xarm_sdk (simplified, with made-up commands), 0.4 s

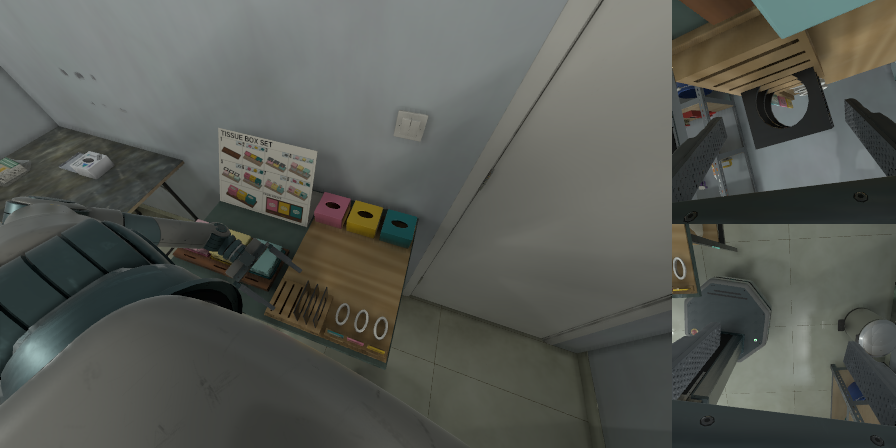R 351 -329 551, 0 0 -100, 0 -100 0, 128. L 293 328 93, 3 -91 -42, 99 -4 14, 122. Base. Camera 116 38 838, 50 30 -81, 52 -86 0
right.set_servo_cartesian([351.2, -328.9, 551.0, 179.9, 0.1, 0.0])
right.set_gripper_position(850)
left.set_servo_cartesian([292.8, 327.5, 92.7, 161.2, 63.4, 71.0])
left.set_gripper_position(813)
base.move(0.0, 0.0, 0.0)

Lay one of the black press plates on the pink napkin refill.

right.set_servo_cartesian([351.6, -328.8, 550.9, 179.9, 0.1, 0.0])
left.set_servo_cartesian([284.8, 301.4, 80.4, 176.8, 74.2, 97.0])
base.move(0.0, 0.1, 0.0)
